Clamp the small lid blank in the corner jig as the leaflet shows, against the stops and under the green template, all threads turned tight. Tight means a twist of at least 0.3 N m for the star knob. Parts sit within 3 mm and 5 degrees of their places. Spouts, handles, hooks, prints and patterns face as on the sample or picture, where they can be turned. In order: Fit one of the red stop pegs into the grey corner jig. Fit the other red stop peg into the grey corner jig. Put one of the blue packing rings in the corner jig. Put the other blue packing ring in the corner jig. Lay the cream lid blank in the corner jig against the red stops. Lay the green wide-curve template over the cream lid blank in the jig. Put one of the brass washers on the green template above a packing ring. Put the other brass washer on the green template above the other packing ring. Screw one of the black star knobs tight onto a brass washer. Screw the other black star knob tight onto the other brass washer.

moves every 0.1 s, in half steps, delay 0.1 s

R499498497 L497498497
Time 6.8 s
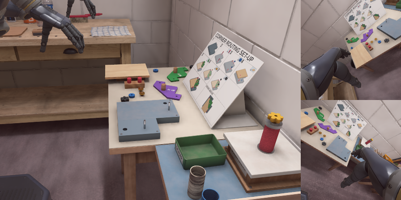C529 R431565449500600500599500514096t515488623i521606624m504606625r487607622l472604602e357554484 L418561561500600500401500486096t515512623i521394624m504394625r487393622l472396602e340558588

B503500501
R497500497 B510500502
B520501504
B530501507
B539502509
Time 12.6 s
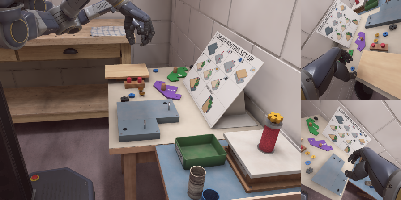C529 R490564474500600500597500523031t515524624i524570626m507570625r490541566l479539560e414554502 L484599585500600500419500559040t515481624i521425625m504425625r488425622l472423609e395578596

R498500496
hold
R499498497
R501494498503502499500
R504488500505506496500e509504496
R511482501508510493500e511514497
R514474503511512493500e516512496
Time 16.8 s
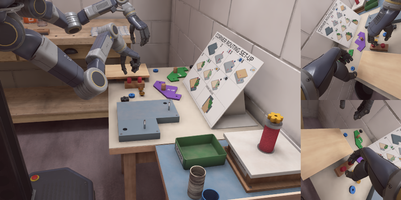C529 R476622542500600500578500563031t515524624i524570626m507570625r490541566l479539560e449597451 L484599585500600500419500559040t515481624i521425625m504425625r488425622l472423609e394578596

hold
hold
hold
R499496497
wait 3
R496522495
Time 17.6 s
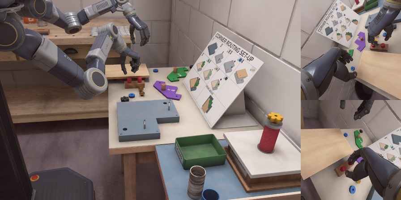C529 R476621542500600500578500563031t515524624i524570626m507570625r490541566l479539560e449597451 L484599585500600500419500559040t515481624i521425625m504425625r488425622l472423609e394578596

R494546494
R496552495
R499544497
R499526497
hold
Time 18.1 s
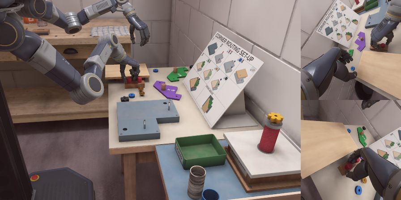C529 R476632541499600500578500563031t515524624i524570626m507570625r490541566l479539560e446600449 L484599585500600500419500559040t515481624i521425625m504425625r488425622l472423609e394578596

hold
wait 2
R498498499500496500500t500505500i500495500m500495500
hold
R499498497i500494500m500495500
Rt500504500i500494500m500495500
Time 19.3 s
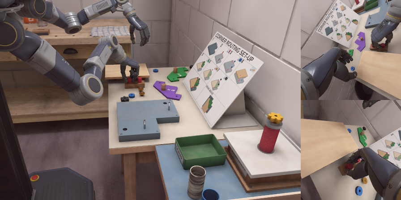C529 R476633541500600500577500563016t515528625i524560626m507559626r490541566l479539560e445601448 L484599585500600500419500559040t515481624i521425625m504425625r488425622l472423609e394578596

Rt502520494i499491497m499494496r500500497
Rt501515496i499493498m500494498l501500497
Rt502514496m500494498r500500497
Ri498492497m500493497r500500497l501501498
R498494496500502500500t502515495l501501498
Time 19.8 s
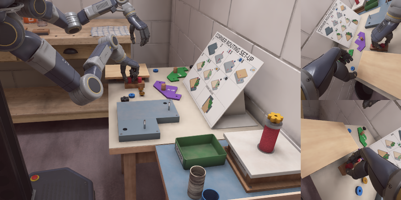C529 R476633541500600500577500563013t515531624i524559626m506560625r490540562l479539556e445601448 L484599585500600500419500559040t515481624i521425625m504425625r488425622l472423609e394578596

R498478496r500501497l500500498
R498460499t502516495l500500498
R498450499i498491497r500501497l500500498
R501448494t502517495m499492497r500501497l500501498
R519456474500504500500l500501498e520484493
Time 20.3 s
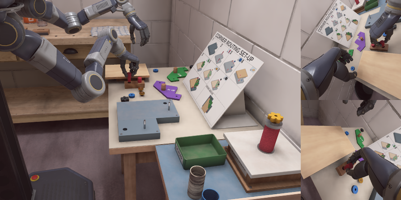C529 R476624541500600500578500563013t515531624i524559625m506560625r490541558l479540553e447599450 L484599585500600500419500559040t515481624i521425625m504425625r488425622l472423609e394578596

R539468451500508500500t502517494r500501498
R553480431500508500500t502518494i498490496m500492496r500501499l500501499
R558490423499510502500
R562494420500512500500i498489496
R562494420500512500500t502519493
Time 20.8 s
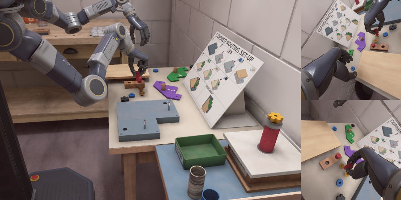C529 R488618526500600500583500556013t515532624i523559625m506559625r490543556l478542551e450599442 L484599585500600500419500559040t515481624i521425625m504425625r488425622l472423609e395578596

R563494418500510500500m500491496e505502455
R563494421498510499500
R563494421498512499500
R563494421500512500500
R561496422500512500500
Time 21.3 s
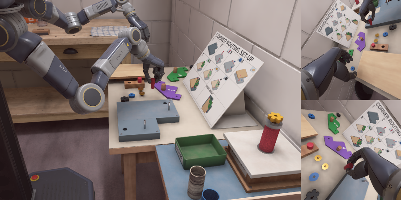C529 R506617504500600500588500547013t515532624i523559625m506560625r490543556l478542551e450600430 L484599585500600500419500559040t515481624i521425625m504425625r488425622l472423609e394578596

R556498426501510498500
R540508447501508498500
R522518469
R508512486498502499500
hold
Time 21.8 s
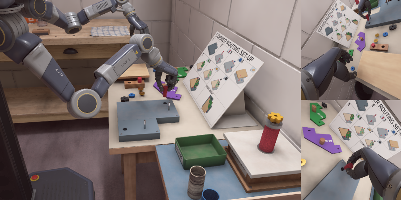C529 R518619490500600500591500541013t515532624i523559625m506560625r490543556l478542551e449601424 L484599585500600500419500559040t515481624i521425625m504425625r488425622l472423609e394578596

R498500499
hold
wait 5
R497500498
hold
hold
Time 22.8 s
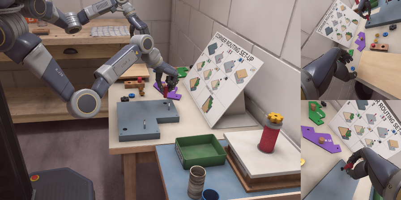C529 R518619490501600499591500540013t515532624i523559625m506560625r490543556l478542551e449601423 L484599585500600500419500559040t515481624i521425625m504425625r488425622l472423609e394578596

R498498499
R498500499
R501514498
R501530498e494504494
R499530497
R499522497
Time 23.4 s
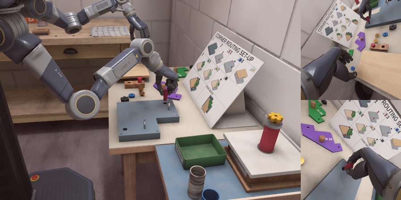C529 R518624490501600499591500540013t515532624i523559625m506560625r490543556l478542551e448602423 L484599585500600500419500559040t515481624i521425625m504425625r488425622l472423609e394578596

R498516499
R497512498
R498510499
R499510497
hold
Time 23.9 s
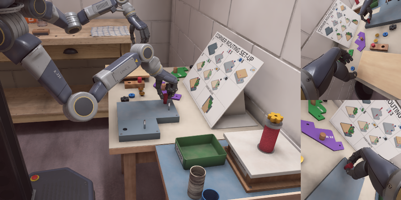C529 R518628490501600500591500540013t515532624i523559625m506559625r490543556l478542551e446603423 L484599585500600500419500559040t515481624i521425625m504425625r488425622l472423609e394578596

hold
hold
R498510499t503529488i498484494m499487493
R498518499t504533485i497482492m499485492
R498520499t504534485i496482493m499484492
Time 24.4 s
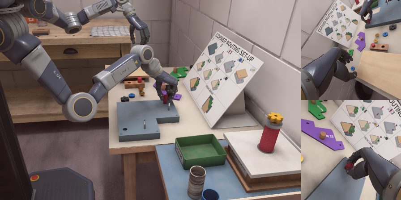C529 R518629490501600500591500540012t515532624i524559625m506559625r490543556l478542551e446604423 L484599585500600500419500559040t515481624i521425625m504425625r488425622l472423609e394578596

R498522499m499483492
R497522498
R497520498
R497522498
hold
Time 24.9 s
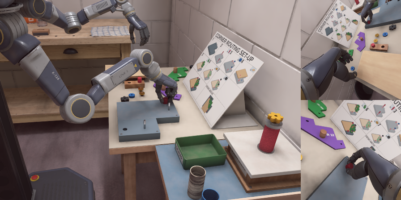C529 R518632490502600500591498540012t514532624i523558625m509560625r490543556l478542551e444605423 L484599585500600500419500559040t515481624i521425625m504425625r488425622l472423609e394578596

hold
hold
hold
R497510498500496504500t504527489i498486494m497487494
R497502498500494504500t501510497i500495498m499496498
R497500498499498502500t500499500i500501500m501500500
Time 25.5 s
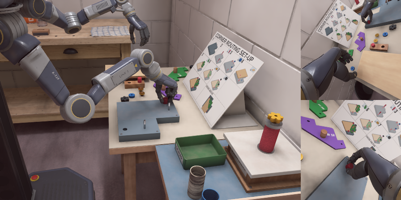C529 R518632490501600500591499542012t514531624i523558625m507559625r490543556l478542551e444605423 L484599585500600500419500559040t515481624i521425625m504425625r488425622l472423609e395578596

R497500498500502500500t500498500i499502500m501502500
Rt500497500i499503500m501503500
R496496500500502500500t500496500i499504500m501504500
R495480504t500493500i500510500m500509500r500500503l501498502
R489462515t500496500i501509500m499509500r500499504l500499503
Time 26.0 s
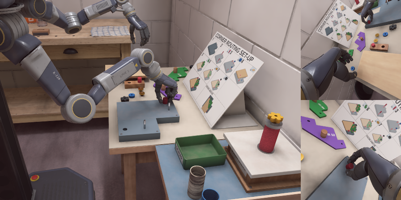C529 R518631490500600500591500541022t514527624i522563625m509564625r490543556l478542551e445605423 L484599585500600500419500559040t515481624i521425625m504425625r488425622l472423609e394578596

R473464544500494500500i501505500m499505500r500498507l501498506
R457474572500488500500m498500500r500499504l500500504
R450482587500488500500r500500504l500500502e520484537
R449486589500488500500r500500502l500500502e518482540
R449488589502488501500r500500502e515482546
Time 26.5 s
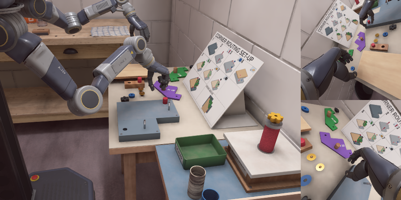C529 R508624507500600499588500548032t514523624i523570625m507570625r490541563l478540557e449601429 L484599585500600500419500559040t515481624i521425625m504425625r488425622l472423609e394578596

R448488588502486501500r500500502
R449488586500486500500l501500501
R449486586501488498500r500499501
R450488587503488499500
R454492580502488501500l500499501
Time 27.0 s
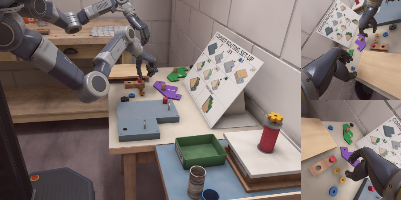C529 R495621532500600500581500558032t514523624i523570625m507570625r490540566l479540559e452596443 L484599585500600500419500559040t515481624i521425625m504425625r488425622l472423609e394578596

R466504556500492500500
R480516530501496498500
R492514509
R496504500
hold
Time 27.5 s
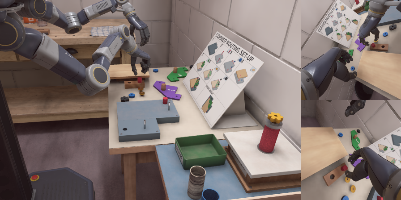C529 R489623543500600500578500563032t514523624i523570625m507570625r490540566l479539560e451594452 L484599585500600500419500559040t515481624i521425625m504425625r488425622l472423609e394578596

hold
hold
R499520497
R499540497e497508494
R498544496
R499536497
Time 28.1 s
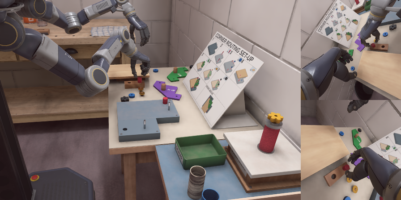C529 R488628543500600500578500563032t514523624i523570625m507570625r490540566l479539560e450595452 L484599585500600500419500559040t515481624i521425625m504425625r488425622l472423609e394578596

R499522497
hold
hold
R499498497
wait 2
R498498499500496500500t501504500i500495500m500496500
R498498499500494500500
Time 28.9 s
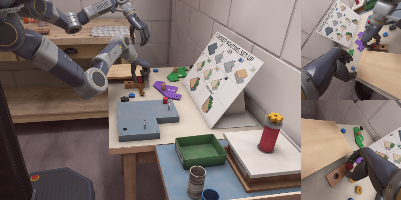C529 R488633543500600500578500563032t514523624i523570625m507570625r490540566l479539560e449596451 L484599585500600500419500559040t515481624i521425625m504425625r488425622l472423609e394578596

R499498497500498500500t501504500i500495500m500495500
Rt500503500i500495500m500495500
R498498496500504500500t500503500i500495500m500495500
Rt500503500i500495500m500495500
Rt500504500i500495500m500495500
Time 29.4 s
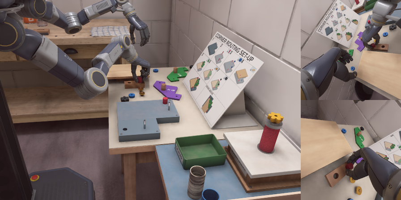C529 R488633543500600500577500563018t515529624i523562626m506562625r490540566l479539560e449596451 L484599585500600500419500559040t515481624i521425625m504425625r488425622l472423609e394578596

R498500499500498500500t500499500i500499500m500495500
Rt500505499i500497499m500498499
R499500497500502500500t501513496i499494497m499496497r500500498l500501498
R498500496502500501500t502516495i499493497m499495497r500500497l501500497
Rr500500497l501501497
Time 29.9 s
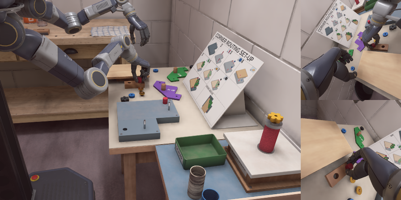C529 R488633543500600500577500563015t515529624i524559626m507559625r490540566l479539560e449596451 L484599585500600500419500559040t515481624i521425625m504425625r488425622l472423609e394578596

R499498497500500500500t502515496i499492498m500493498r500500497l501501497
R498494499500502500500m500493497r500500497
R498478499r500500497l500500498
R498458499i498491497r500500497l500500498
R499448497t501516495m500493497l500500498
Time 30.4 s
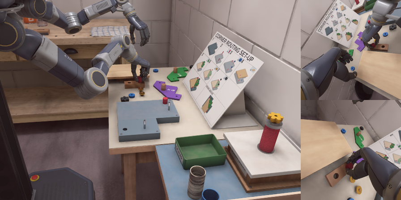C529 R488631543500600500578500563013t515531624i524559626m506559625r490540561l479540555e450596451 L484599585500600500419500559040t515481624i521425625m504425625r488425622l472423609e394578596

R498448492r500501497l500501498
R495456465500502500500t502517495m500492497l500501498
R493470432500506500500
R491484410500508500500t502519494i498490496m499491496r499501499l500501499e493528439
R491492398500508500500t502520493i497489496m499490495
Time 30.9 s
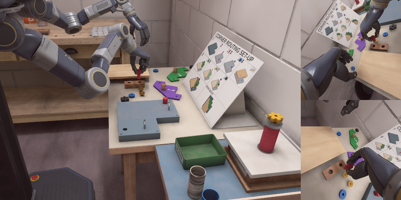C529 R488619536500600501579500561013t515531624i524558626m507559625r491541557l479541552e451596447 L484599585500600500419500559040t515481624i521425625m504425625r488425622l472423609e394578596

R490496396499506502500r499502499
R489498395497506501500t503520493
R489498395497508501500
R489498395499508502500
R489496395500508500500
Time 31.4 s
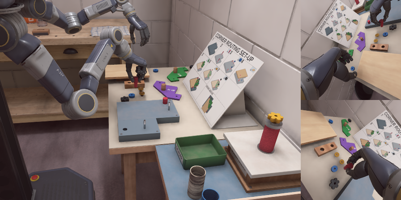C529 R485618508500600500583500556013t515531624i523559626m506559625r490543556l478542551e443606429 L484599585500600500419500559040t515481624i521425625m504425625r488425622l472423609e394578596

R489496395500508500500e443528451
R490498396497506501500e441524457
R490498396497506501500e435524468
R489498395499508502500
R490498396499508502500
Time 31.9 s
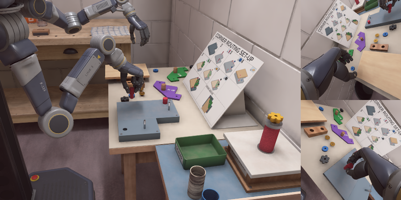C529 R483617480500600500587500550013t515531624i523559626m506559625r490543556l478542551e425615417 L484599585500600500419500559040t515481624i521425625m504425625r488425622l472423609e394578596

R490496396500508500500
R489496397500506500500
R488498399499506502500
R490502405497506501500
R494510430498506499500
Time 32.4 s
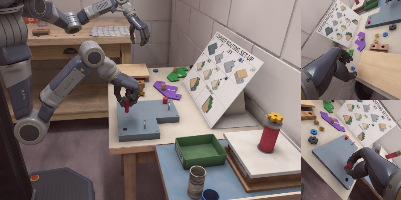C529 R480616451500600501590500543013t515531624i523559626m506559625r490543556l478542551e407619418 L484599585500600500419500559040t515481624i521425625m504425625r488425622l472423609e395578596

R495518460
R498514483
hold
hold
R498500499
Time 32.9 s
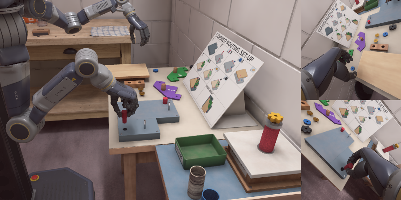C529 R479619441500600500591500541013t515531624i523559626m506559625r490543556l478542551e401620421 L484599585500600500419500559040t515481624i521425625m504425625r488425622l472423609e395578596

hold
hold
hold
R498516499
R501530498
R501530498
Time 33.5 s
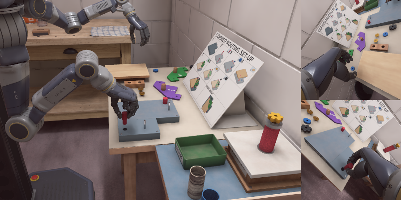C529 R480622441500600500591500541013t515531624i523559626m506559625r490543556l478542551e400620423 L484599585500600500419500559040t515481624i521425625m504425625r488425622l472423609e395578596

R498524499
R497518498
R499512497
R499510497
R498510499
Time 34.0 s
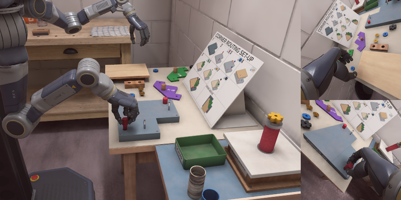C529 R480627441500600500591500541013t515531624i523559626m506559625r490543556l478542551e395621428 L484599585500600500419500559040t515481624i521425625m504425625r488425622l472423609e395578596

R498508499
hold
hold
hold
R498508499t503529488i497484494m499487494
